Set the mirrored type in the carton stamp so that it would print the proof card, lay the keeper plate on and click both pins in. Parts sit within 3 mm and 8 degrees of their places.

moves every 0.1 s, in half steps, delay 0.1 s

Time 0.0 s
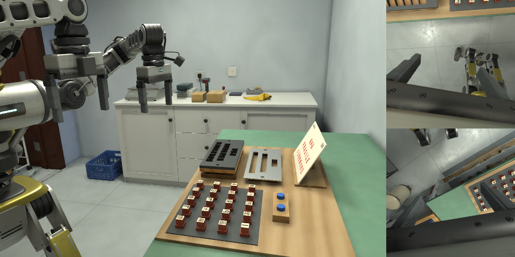C516 R437537406500600500554500584110e391494352 L469549473500600500446500416110e434506535

hold
B500500502
B501500506
B501500512
B501500519
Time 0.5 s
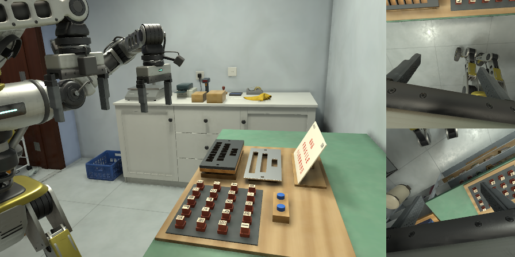C516 R438537407500600500553500585110e392494352 L469549474500600500447500415110e433506535

B502500525
B503500531
B504500537
R501500502 L499500503 B504500542
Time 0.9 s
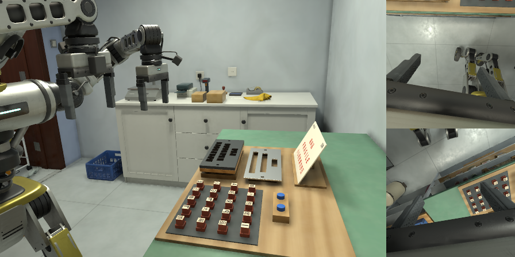C516 R441537413500600500545500589110e399494354 L466549483500600500455500411110e426506540

B504500547
B504500552
B505501557
B505501562
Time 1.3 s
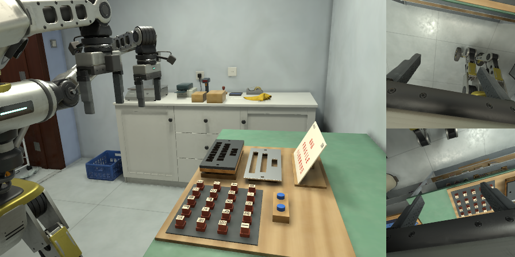C516 R445537425500600500531500595110e412494360 L460549498500600500469500405110e412506548

B506500566
B506500570
B506500573
B506501575
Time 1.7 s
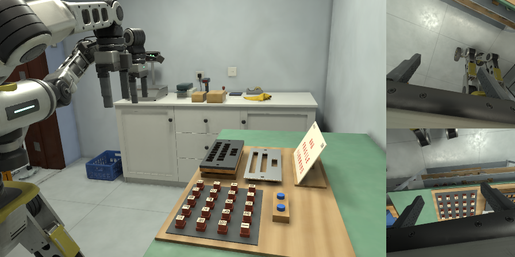C516 R448537442500600500511500599110e428494371 L447549517500600500489500401110e391506556

L498500501 B507501578
B507500580
B507500581
B507501582
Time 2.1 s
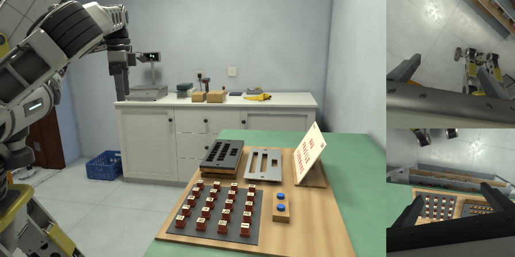C516 R447537463500600500487500599110e444494389 L428549535500600500513500401110e364506559

R498500501 B508501584
B508500584
B507500583
B507501582
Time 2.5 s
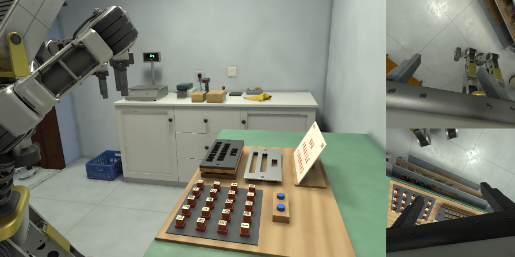C516 R440537483500600500462500592110e457494411 L403549548500600500538500408110e336506555

B507501581
B507501580
B506500578
B506500575
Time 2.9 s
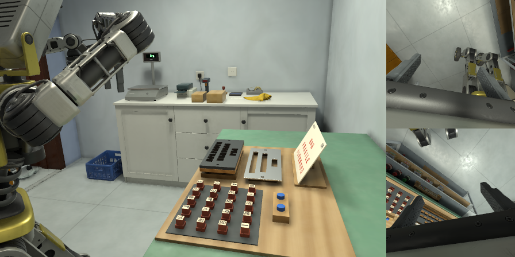C516 R429537501500600500440500580110e463494436 L377549555500600500560500420110e309506545

B506500572
B506501568
B506501564
L500500500 B506500560
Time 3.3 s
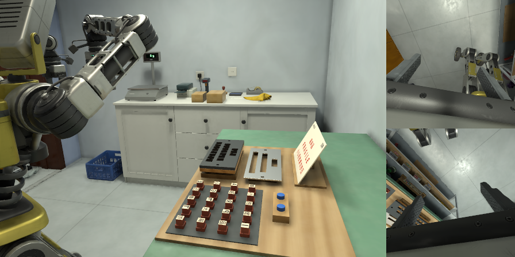C516 R415537514500600500424500565110e463494458 L353549555500600500576500435110e289506530

B505500556
B504500552
R500500500 L500500500 B504500546
B504500541
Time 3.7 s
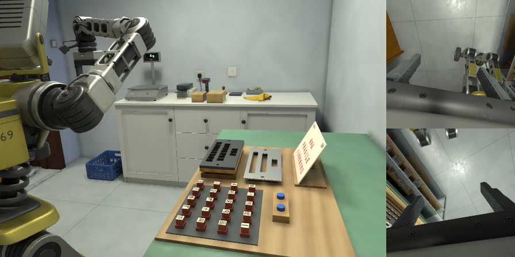C516 R403537521500600500414500551110e459494475 L335549551500600500586500449110e276506515

R503500501 B503500535
B502500529
L500500500 B502500523
B502500517
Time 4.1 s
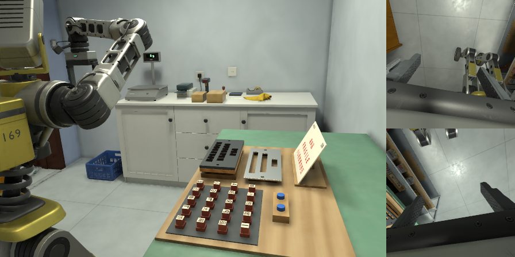C516 R396537525500600500409500542110e456494485 L325549548500600500591500458110e269506505

R503500501 L503500501 B501500511
R502500499 L503500501 B500500505
B504500501
B514500500
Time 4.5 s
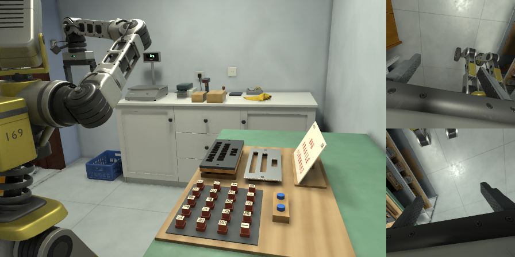C516 R394537526500600500408500540110e455494489 L322549547500600500592500460110e267506502

B525500500
B536500500
B545500499
B553500499
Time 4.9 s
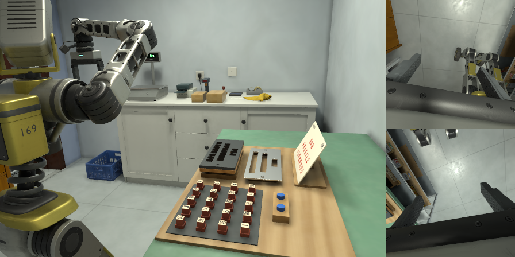C516 R399537537500600500408500540110e459494498 L327549558500600500592500460110e271506511

B558500499
B562500500
B565500500
B565500499
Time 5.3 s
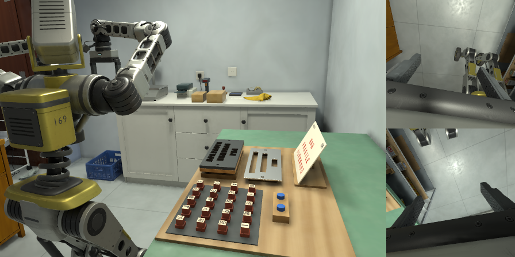C516 R409537561500600500408500540110e469494521 L338549582500600500592500460110e281506534

B563500499
B559500499
B553500500
B546500500
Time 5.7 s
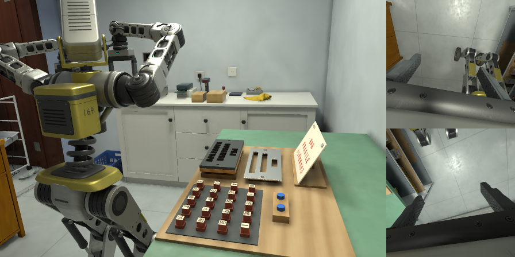C516 R421537587500600500408500540110e480494546 L350549608500600500592500460110e293506560

B537500500
B527500499
B517500499
hold
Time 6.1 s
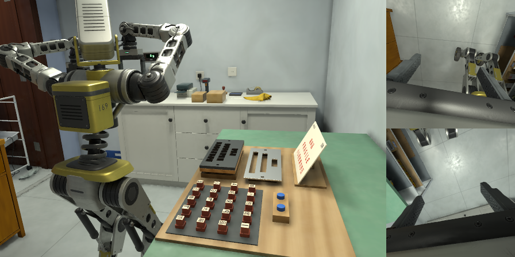C516 R427537600500600500408500540110e487494562 L356549622500600500592500460110e300506576

B501500496
B500500489
B501500481
B502500473
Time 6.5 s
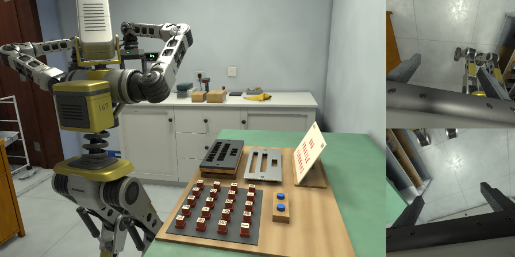C516 R429537600500600500409500542110e488494562 L358549624500600500591500458110e301506579

B504500466
R502500499 B504500459
B505500452
L503500501 B505500446
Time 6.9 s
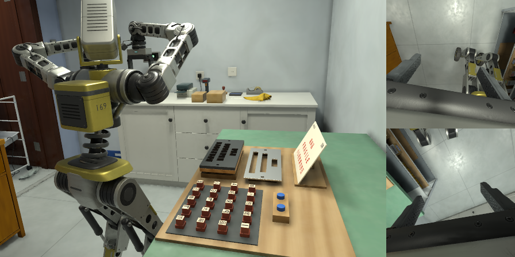C516 R439537599500600500415500552110e493494555 L371549630500600500585500448110e309506591

B505500441
B506499436
B506499431
R503500501 B506500427
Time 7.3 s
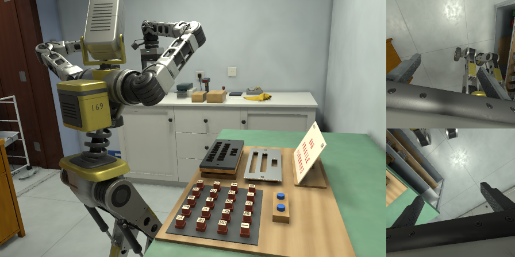C516 R455537594500600500426500567110e500494541 L395549637500600500574500433110e325505610

B506500424
B507499422
B507499420
B507500419
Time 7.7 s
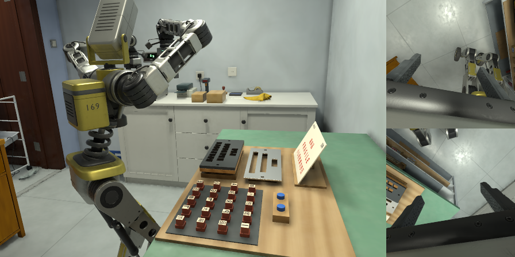C516 R473537583500600500444500583110e504494522 L425549640500600500556500417110e350505629

B507500418
L500500500 B507499419
B507499420
B507500421
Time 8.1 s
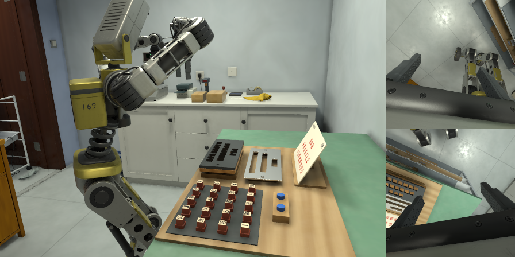C516 R489537568500600500466500594110e504494500 L456549634500600500534500406110e382505643

B507500423
B507500427
B506499431
B505499435
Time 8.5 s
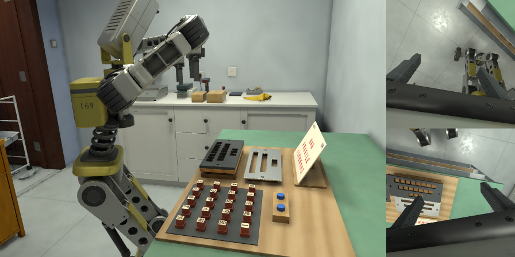C516 R500537550500600500489500599110e499494481 L484549623500600500511500401110e414505649

B505500440
L498500501 B505500446
B504500452
B504500458
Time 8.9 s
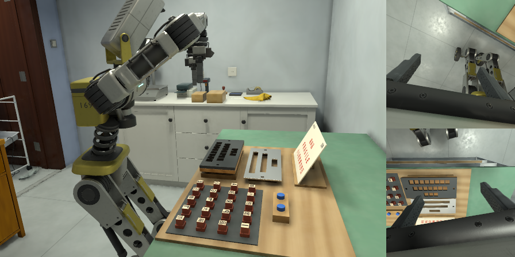C516 R506537535500600500507500600110e492494467 L502549610500600500493500400110e439505647

R498500501 B503500465
B502500472
L498500501 B502500480
B501500487
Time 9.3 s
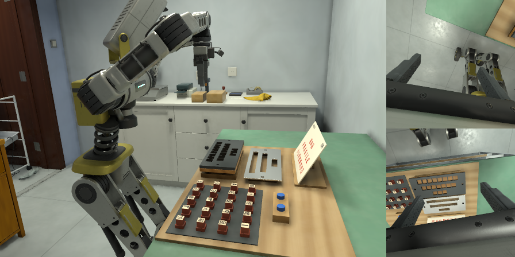C516 R508537527500600500517500598110e486494459 L512549601500600500483500402110e454505644

L499500503
hold
hold
hold
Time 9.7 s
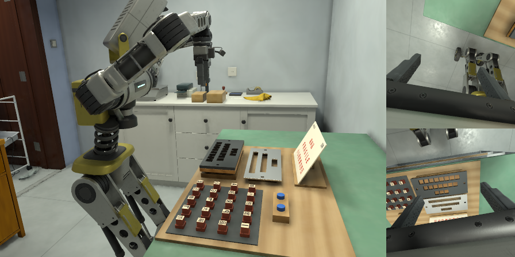C516 R508537525500600500519500598110e485494458 L513549600500600500481500402110e457506644

R500500500
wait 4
L502502503500496500500
L504504509497492499500
L507508514493486497500
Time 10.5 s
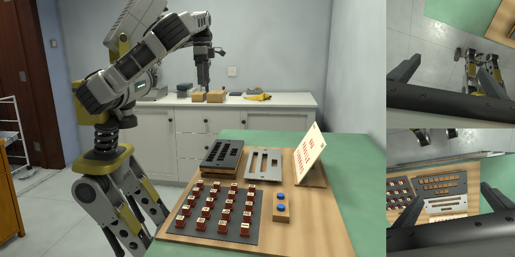C516 R508537525500600500519500598110e485494458 L513550600500600500483500401110e457506644

L511514519492480498500
L514520522490476499500
L517526522488474501500
L520532523487472502500e503554515
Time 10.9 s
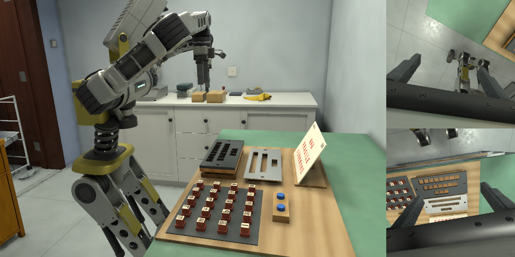C516 R508537525500600500519500598110e485494458 L516553605502600493499493400110e456513647

L524538518485470503500e507560514
L528544510486468504500e517564510
L532548500487470506500e528566505
L535552491488472508500e537564502
